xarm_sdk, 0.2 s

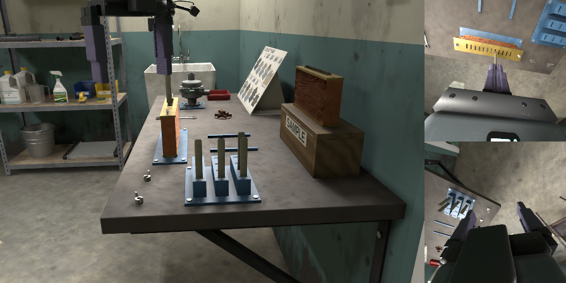R 463 2 315, 0 0 -100, 0 -100 0, 94. L 64 345 283, 0 0 -100, 77 -64 0, 2. Base. Camera 903 -254 374, -69 64 -33, 68 73 -2
right.set_servo_cartesian([463.2, 1.6, 314.6, -180.0, 0.0, 0.0])
right.set_gripper_position(850)
left.set_servo_cartesian([63.7, 344.9, 282.7, -179.9, 0.2, 50.4])
left.set_gripper_position(22)
base.move(0.0, 0.0, 0.0)

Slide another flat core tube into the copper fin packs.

right.set_servo_cartesian([463.1, 1.5, 314.3, -180.0, 0.0, 0.0])
left.set_servo_cartesian([63.9, 345.0, 280.7, -179.9, 0.2, 50.4])
left.set_gripper_position(37)
base.move(-0.1, -0.1, 0.0)
